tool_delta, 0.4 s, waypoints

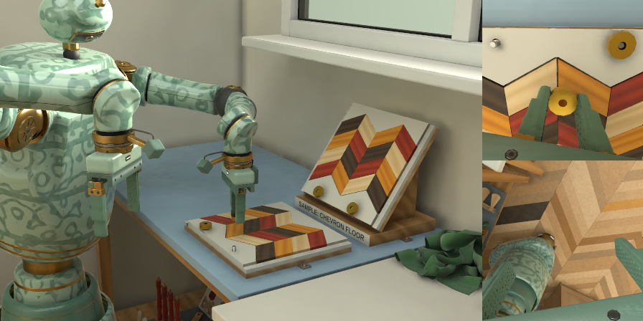R -211 412 1042, 0 100 0, -29 0 -96, 110. L -8 553 1402, 0 100 0, -29 0 96, 28. Base. Camera 628, 0 29 96, 100 0 0

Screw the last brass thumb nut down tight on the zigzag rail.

R500500500500500500500 L519423507500501467491 B500500500
